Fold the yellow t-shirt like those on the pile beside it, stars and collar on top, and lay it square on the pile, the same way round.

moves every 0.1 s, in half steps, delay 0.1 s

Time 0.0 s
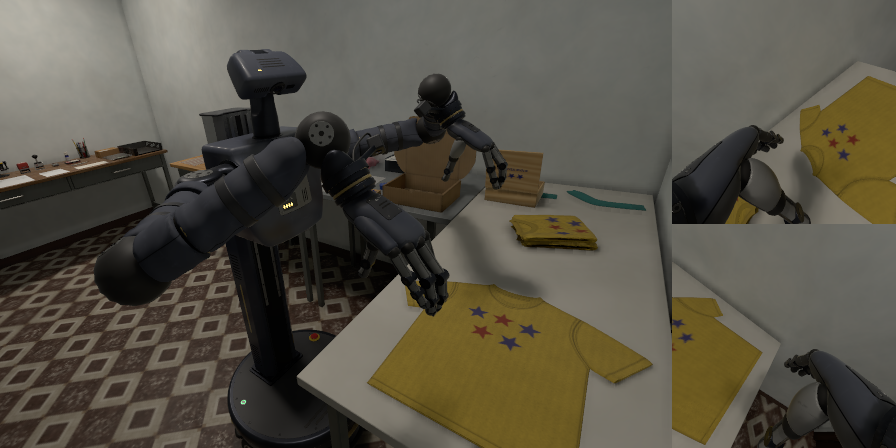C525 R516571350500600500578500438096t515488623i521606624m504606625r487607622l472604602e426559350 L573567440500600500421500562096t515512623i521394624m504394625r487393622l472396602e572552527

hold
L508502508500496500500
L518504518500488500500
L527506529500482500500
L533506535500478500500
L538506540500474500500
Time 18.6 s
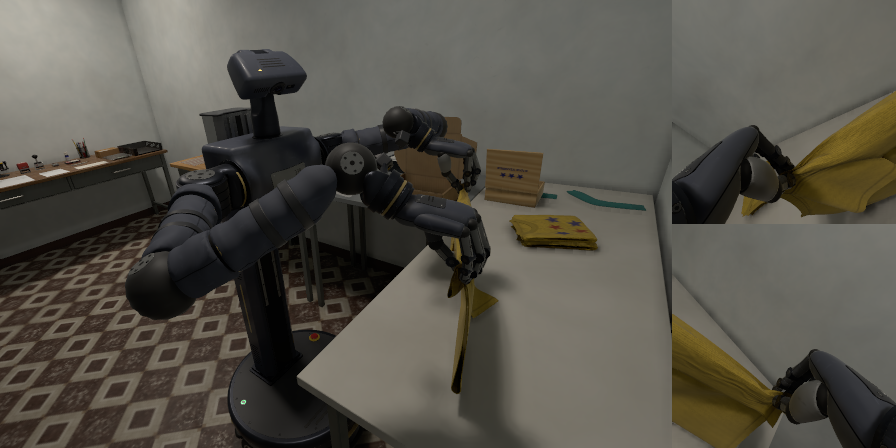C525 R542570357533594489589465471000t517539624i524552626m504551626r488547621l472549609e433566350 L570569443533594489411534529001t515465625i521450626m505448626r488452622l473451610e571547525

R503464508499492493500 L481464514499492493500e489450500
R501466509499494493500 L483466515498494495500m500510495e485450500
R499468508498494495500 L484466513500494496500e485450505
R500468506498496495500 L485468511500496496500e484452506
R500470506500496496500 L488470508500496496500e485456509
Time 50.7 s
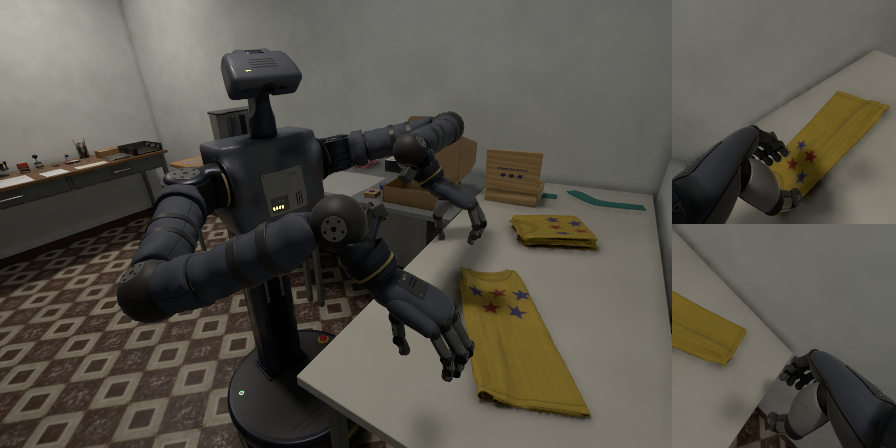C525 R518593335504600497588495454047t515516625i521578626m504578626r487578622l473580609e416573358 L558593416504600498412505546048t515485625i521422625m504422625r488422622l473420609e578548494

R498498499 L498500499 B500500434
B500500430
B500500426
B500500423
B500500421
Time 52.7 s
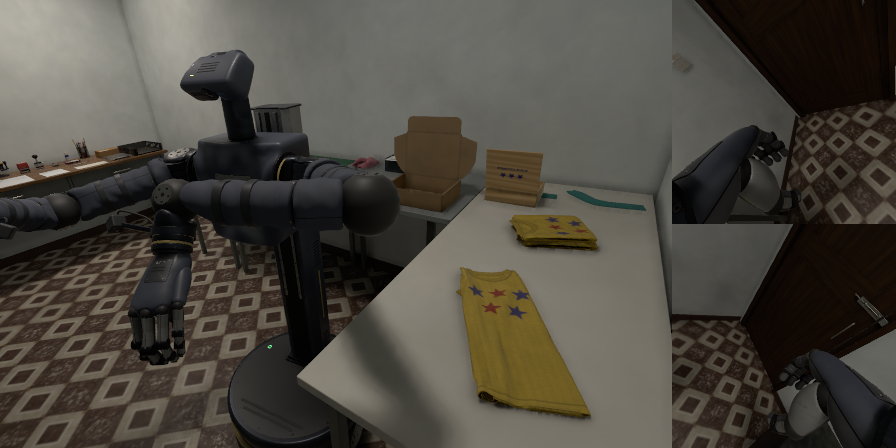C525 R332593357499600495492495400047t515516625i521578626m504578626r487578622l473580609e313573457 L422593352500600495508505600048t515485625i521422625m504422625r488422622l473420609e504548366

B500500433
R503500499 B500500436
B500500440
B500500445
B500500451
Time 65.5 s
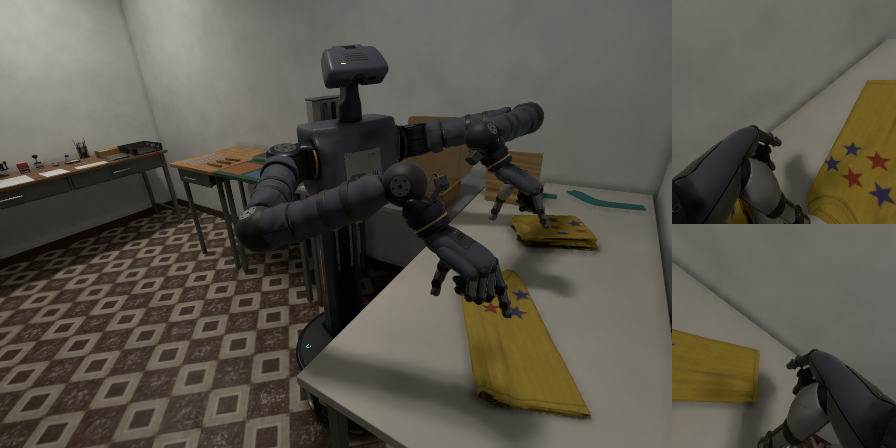C525 R548593365504600497578495437071t516488623i516605624m506544574r490541566l478540560e455573406 L603593436504600497422505563071t515512623i515396624m506457574r490460566l479461559e638547512

R499508517502510494500t499517502i499485502 L503508482500510500500t500485502i500510501
R500512522502512494500t500518502i500483502 L506512476499514502500t500484501i500512500
R501512524503514493500t500514500i500487500 L504512474499516502500t500487500
R504514528505516493500t500510500i500491500 L505514472501518503500t500490500i500510500
R505514530505516493500t500508500i500494500m500500499r500500499l500500499 L504514469501518503500t500495500i500506500r500500499
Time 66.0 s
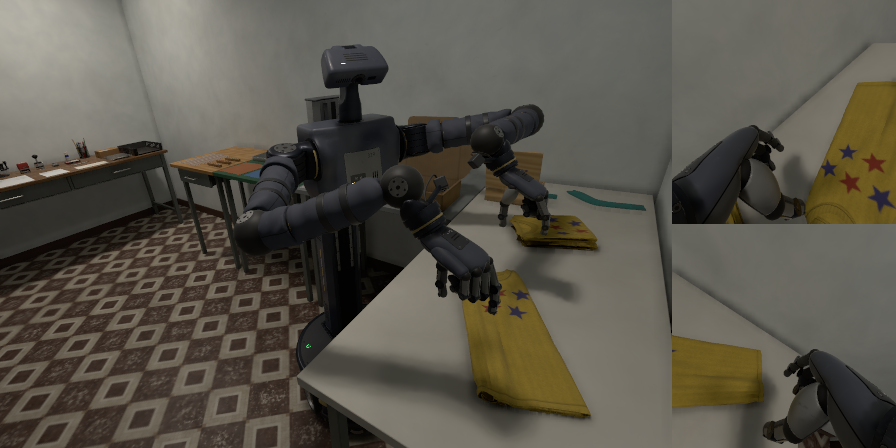C525 R548595369508600498572493431046t515505625i515588626m506544574r490541566l478540560e453576406 L604595432503600497429504570048t515496624i515409625m506457574r490460566l479461559e638549512

R505516530505518493500t500504500i500498500m500499500 L504516469499520502500t501485500i501516500m500500498r500500497l500500499
R506520533504520491500t500507500i500495500 L505518467499522502500t500499500i500501500m501500500r499500500l500500501
R507520535504520491500t501515498i501486498m500500497r500500497l501500498 L503520467499522502500t500490499i500510499m500500499r500500499l500500499
R509522536506520490500t500502500i500496500m500501500r500500501l501500500 L501522466498524504500t499504500i499496500m500500501r500500501l500500501
R511524537506522490500t500494500i500505500 L502522464498526504500t500503500
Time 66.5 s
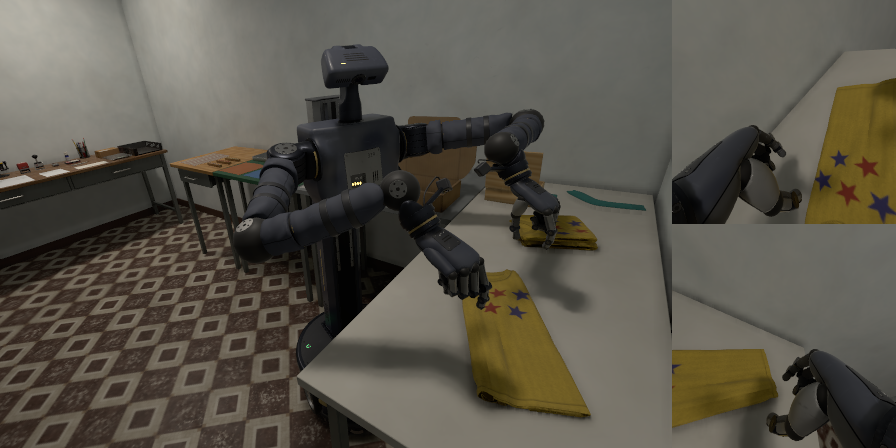C525 R550600379516599500557491418023t515521624i515574625m506543572r490540564l479540558e452582408 L605601422500600497445502583029t515484624i515423625m506457573r490460565l479461559e638553511

R512526538506524490500m500500502r500500502 L502524464498526504500
R514526538506524490500 L499526465499526502500e498508490
R514526538506524490500i500501500 L499528467499526502500t500501500
R515528537505524489500t500499500 L497526466498528504500
R516530535505524489500 L496528468500528504500
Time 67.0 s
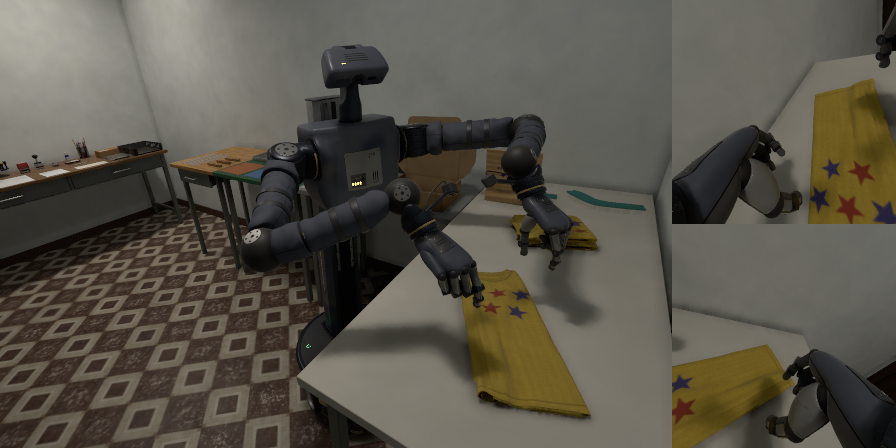C525 R554607388525597501539491408036t515512624i515582625m506544574r490540566l479540559e454588409 L605607414497600498465501593036t515488624i515418625m506457574r490460566l479461560e638556509

R516530535506524490500e520524508 L497528471500528504500
R517530533507524488500 L494530472499528502500
R516530530507526488500 L494530474499526502500
R516530528506526490500 L493530475498526504500
R515530526505524489500 L494530478500526504500
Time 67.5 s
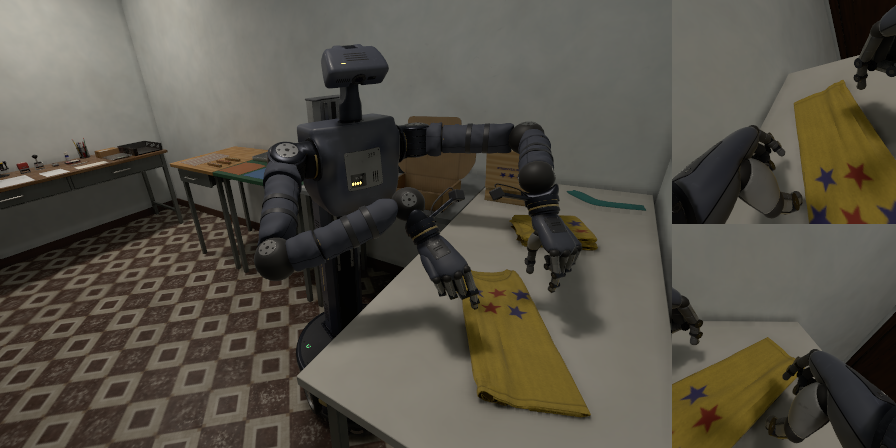C525 R558615396536593499516493401037t515511624i515582625m506544574r490540566l479540559e460595412 L603615406494600499490500599036t515488624i515418625m506457574r490460566l479461560e636560504

R516532524505522489500 L493528480501526503500
R516530520506522490500 L492528484499526502500
R515528517506522492500 L491526485498524504500
R514526514503518493500 L494526489499522502500
R512526514503514493500 L494526489499518502500
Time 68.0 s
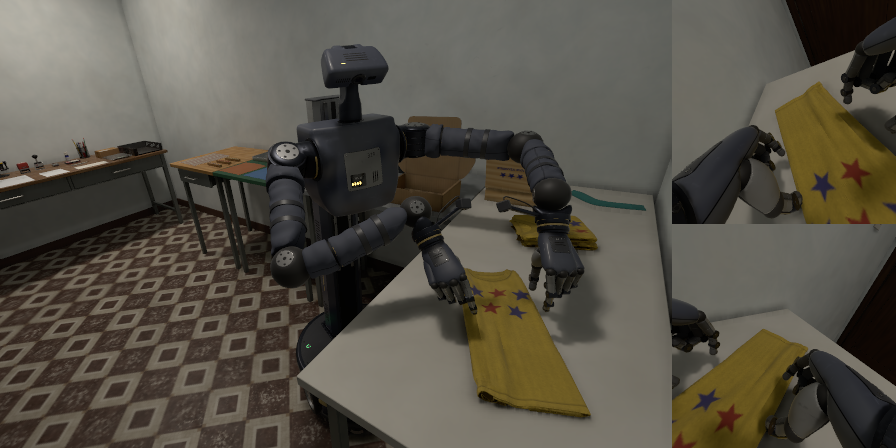C525 R563623403544589495492498400037t515511624i515582625m506544574r490540566l479540559e468605417 L601623400490599502515500599036t515488624i515418625m506457574r490460566l479461560e634567499

R511526511502510494500e511512509 L493524491
R510522508501504498500 L492522492
R508518506 L493520495e496502494
R507520505 L494520498
R506518502 L494516498500500500500
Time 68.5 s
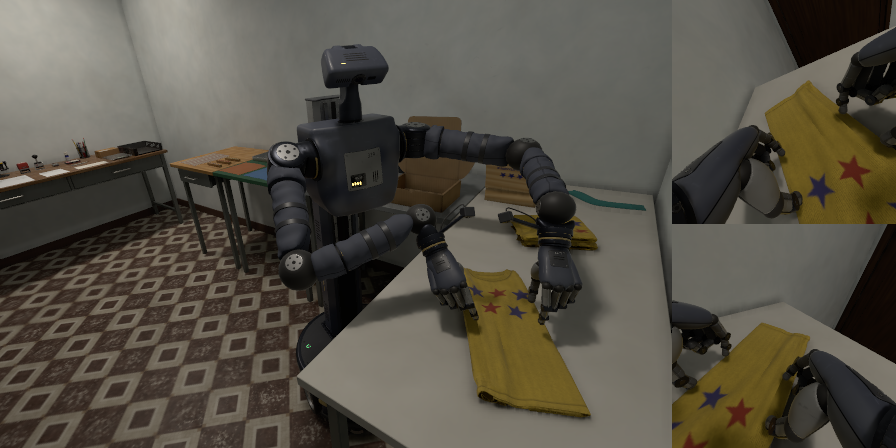C525 R566629405547588493487500401037t515511624i515582625m506544574r490540566l479540559e470608419 L599629398490599502521500598036t515488624i515418625m506457574r490460566l479461560e632570497

R506514500 L496516498
R504508502
hold
hold
hold
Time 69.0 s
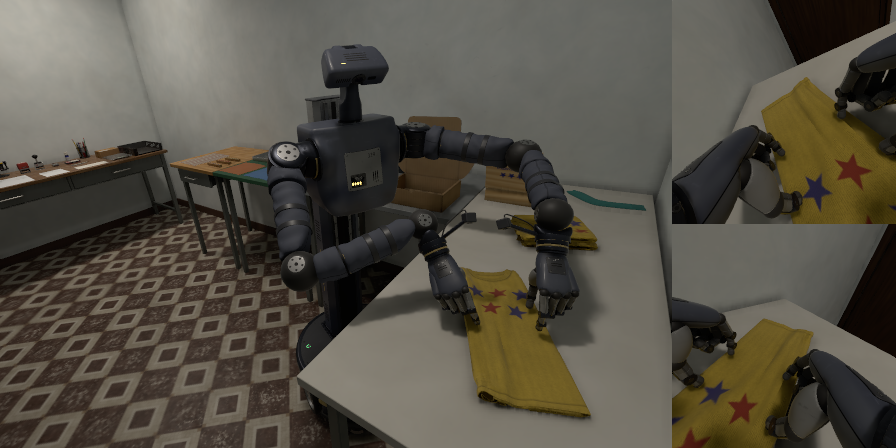C525 R567632405547588494487500401037t515511624i515582625m506544574r490540566l479540559e470609420 L599632398490599502521500598036t515488624i515418625m506457574r490460566l479461560e632571496

L498500499
R501500498
R503504499 L500508500
R502508501 L500514500
R500512500 L500520500
R498512499 L497520501
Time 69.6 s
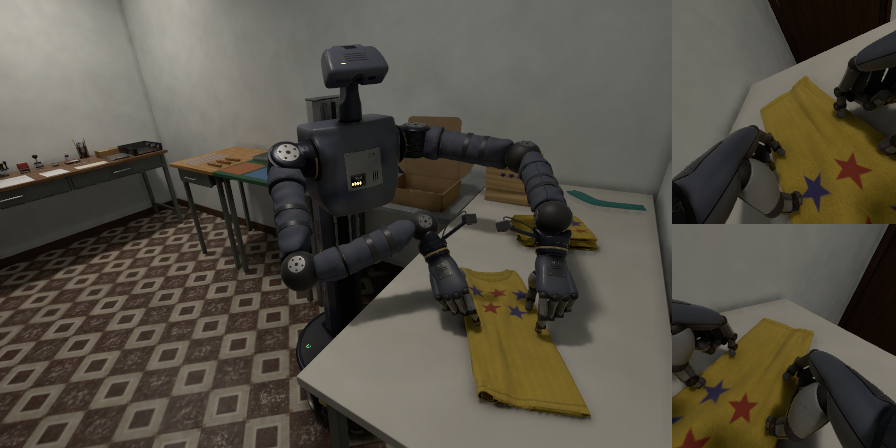C525 R567633405547588494487500401037t515511624i515582625m506544574r490540566l479540559e470609420 L599634398489599502521500598036t515488624i515418625m506457574r490460566l479461560e631572496

R498510499 L497516501
R500508500 L500512500
L500510500
hold
R500502500
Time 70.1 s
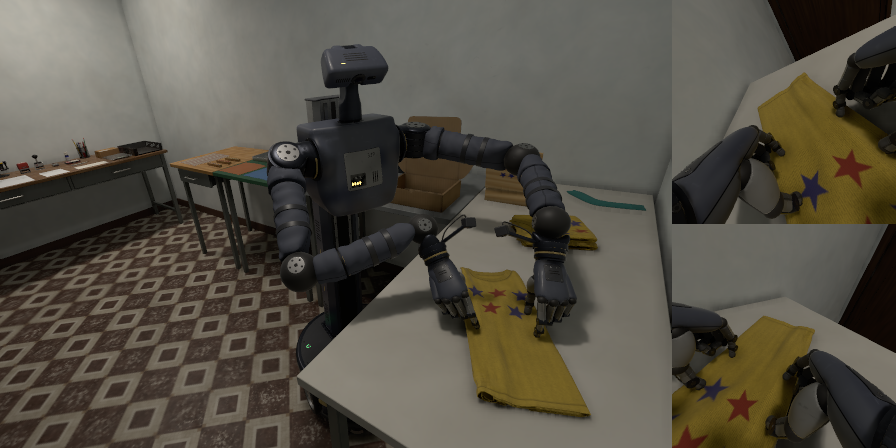C525 R567635405547588493487500401037t515511624i515582625m506544574r490540566l479540559e470610421 L599636398490599502521500598037t515489624i515418625m506457574r490460566l479461560e631574496

hold
R503504499 L499510502
hold
Li501499500
R501502498 Lt501500500
R501504498 L500508500
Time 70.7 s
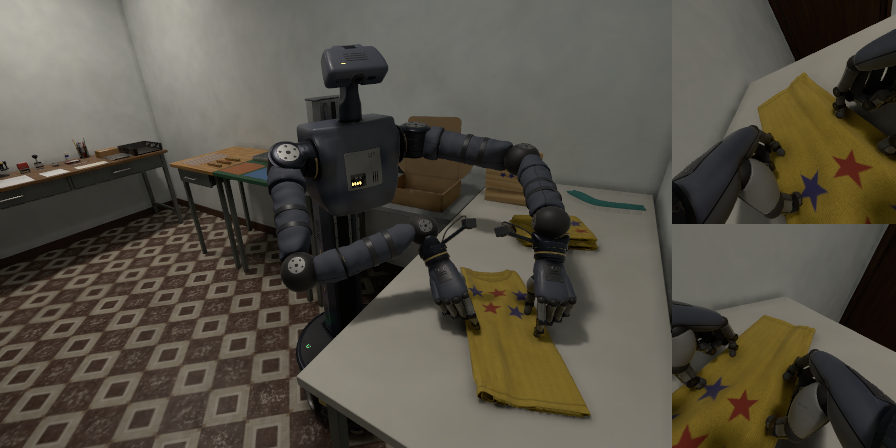C525 R568635405547588493487500401037t515511624i515582625m506544574r490540566l479540559e470610421 L599636398490599502521500598037t515489624i515418625m506457574r490460566l479461560e631574496

hold
R502502501
R503502499 L499510502
R503504499
hold
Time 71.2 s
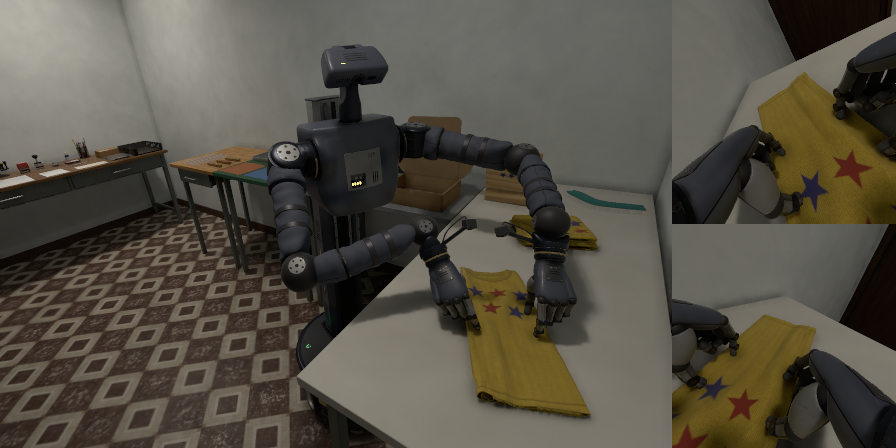C525 R568636405547588493487500401037t515511624i515582625m506544574r490540566l479540559e470610421 L599636398490599502521500598037t515489624i515418625m506457574r490460566l479461560e631574496

hold
Li500499500
hold
Lt501499500
hold
hold
Li499499501
hold
hold
Lt501499501i500499500
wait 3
Li500499499
Li500500499
Lt501495499i501505499m500500498r500500499l500500499
Li501506500m500500497r500500497l501500497
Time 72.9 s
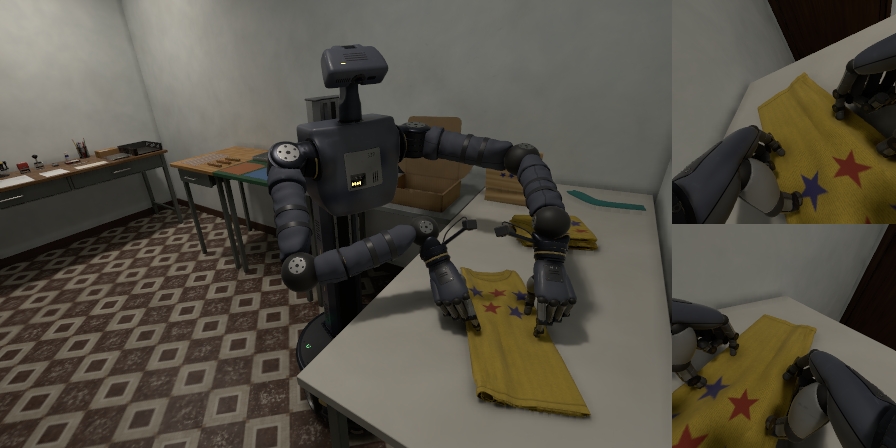C525 R568636405547588493487500401037t515511624i515582625m506544574r490540566l479540559e470611421 L599636398490599502522500598036t515489625i515418625m506457574r490460566l479461560e631574495

Li500505500m500500497
Lt500496500m500500497r500500497
Lr500499498l500499498
Lm500500499r500499499l500500499
Lt500498500i500501500m500500501r500500501l500500501
hold
Lm500500502r500500502
Ll500500501
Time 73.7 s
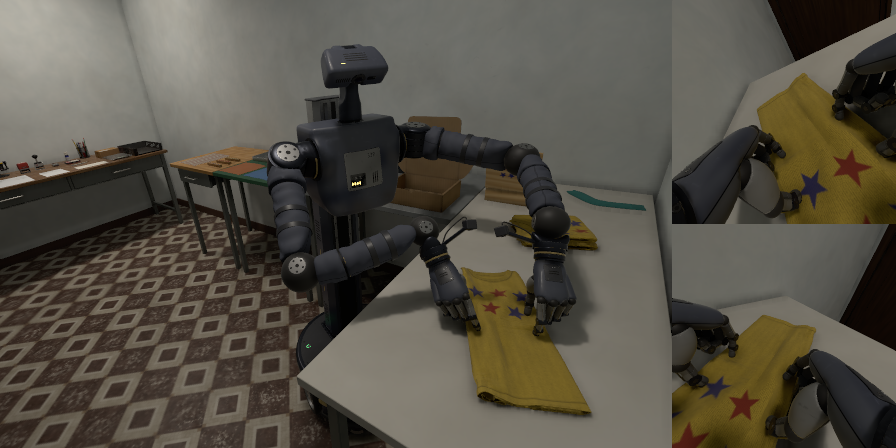C525 R568636405547588493487500401037t515511624i515582625m506544574r490540566l479540559e470610421 L598636398490599502521500598032t515486624i515422625m506457572r490459564l479461558e631574495

hold
Lm500500501
Lr500500501l500500501
Li500500501m500500501
R501504498 Lt500499500
R501506498
Lt500498500
R503504499
R503504499
L502508501
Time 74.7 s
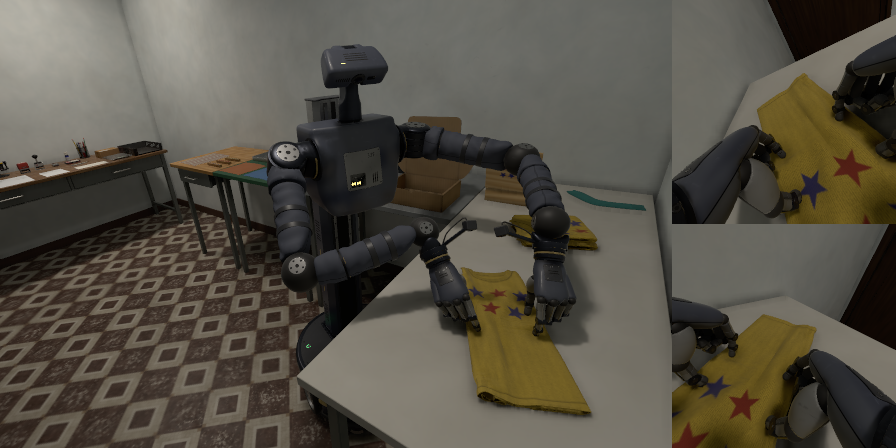C525 R568637405547588493487500401037t515511624i515582625m506544574r490540566l479540559e470611422 L598636398490599502521501598032t515486624i515422626m506457573r490459565l478461559e631574496

hold
R501506498 L500510500
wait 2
Li500501499
hold
Li500501500
hold
Rt499500501
Rt500505500i500495500 Lt501494500i501505500
Lt501484498i502515498m500500499r500500499l501500499
Rt500504500i500495500 L502508501t502473495i503525494m500500497r500500497l501500497
Rt499504500i499495500 Lt502468491i503530490
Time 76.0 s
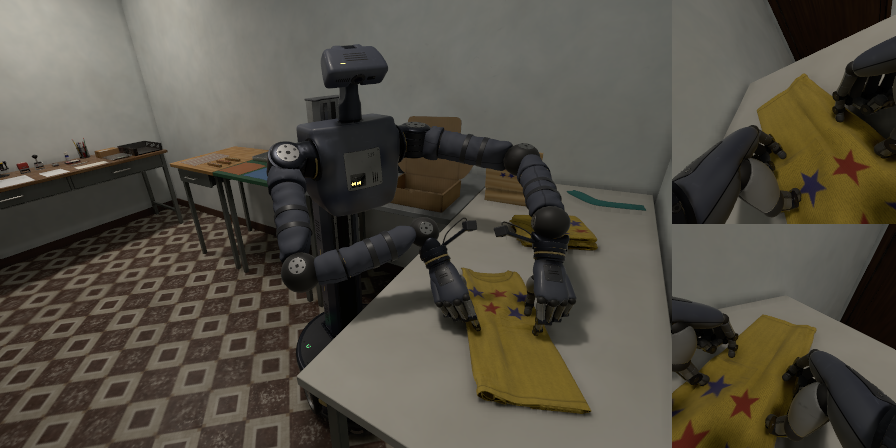C525 R568637405547588493487500401033t516514624i515579625m506544574r490540566l479540559e470611422 L598636398490599502521501598020t516478624i516431625m506457572r490459564l479461558e631574496

Rt499504500i500495500 L502508501t502474492i503523492m500500497r499500497
R502506501t499504500i500495500 Lt501482494i502515495m500500497r499500497l500500498
Rt499504500i500494500 L500504500t502481493i503516494m500500497l500500498
Rt499505500 L500506500t502480492i503518492m500500497r500499497l500499498
Ri500494500 L501508498t502478491i503520491m500500497r500499497l500499498
